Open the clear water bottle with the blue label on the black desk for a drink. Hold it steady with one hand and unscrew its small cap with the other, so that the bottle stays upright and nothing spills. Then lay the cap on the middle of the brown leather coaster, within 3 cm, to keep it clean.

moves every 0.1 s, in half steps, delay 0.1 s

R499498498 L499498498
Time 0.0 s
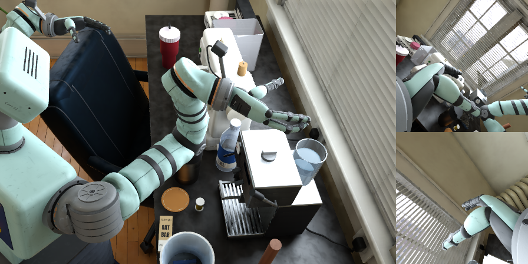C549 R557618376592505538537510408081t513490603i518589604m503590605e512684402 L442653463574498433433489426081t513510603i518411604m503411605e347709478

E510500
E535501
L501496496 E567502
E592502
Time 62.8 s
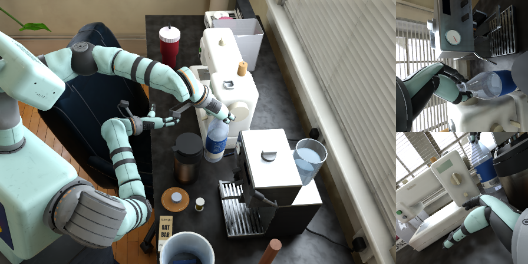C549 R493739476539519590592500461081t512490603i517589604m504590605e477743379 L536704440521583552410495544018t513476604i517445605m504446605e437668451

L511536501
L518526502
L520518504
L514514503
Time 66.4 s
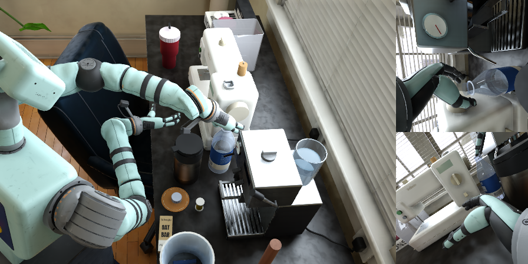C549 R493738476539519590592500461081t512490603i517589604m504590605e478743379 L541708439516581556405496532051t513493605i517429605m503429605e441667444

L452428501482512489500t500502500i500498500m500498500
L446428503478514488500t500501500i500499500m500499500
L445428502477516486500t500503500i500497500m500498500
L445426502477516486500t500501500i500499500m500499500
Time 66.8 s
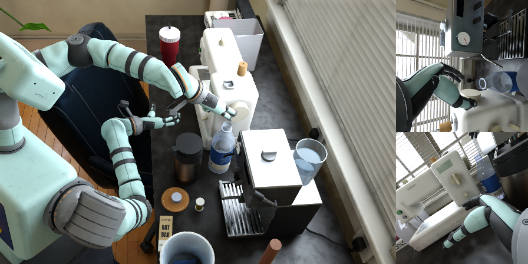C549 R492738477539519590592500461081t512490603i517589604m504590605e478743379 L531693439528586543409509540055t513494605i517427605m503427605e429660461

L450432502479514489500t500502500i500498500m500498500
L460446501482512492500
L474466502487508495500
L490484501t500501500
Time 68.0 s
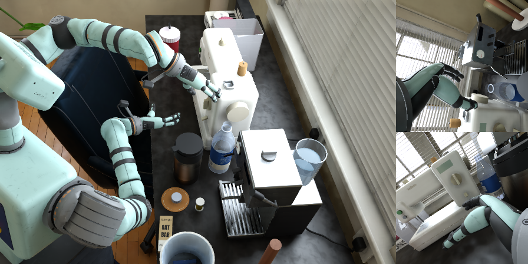C549 R492738477539519590592500461081t512490603i517589604m504590605e477743379 L521680439539588526415524547059t513497605i517425605m503425605e420659470

hold
hold
hold
hold
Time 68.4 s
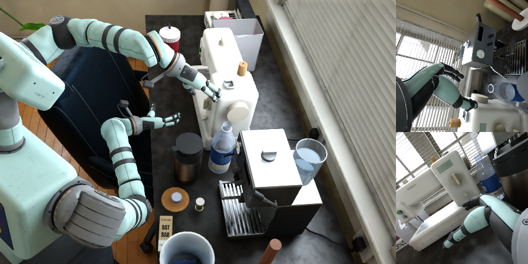C549 R492738477539519590592500461081t512490603i517589604m504590605e477743379 L521680439539588526415524547059t513497605i517425605m503425605e420659470

done
